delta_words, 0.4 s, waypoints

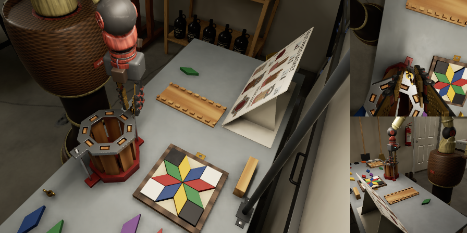R -114 524 498, 1 100 1, 97 0 -25, 28. Base. Camera 719, 2 75 66, 100 -3 0

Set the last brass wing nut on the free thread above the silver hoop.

R left 5 up 31 near 4 cw 1 B500500500
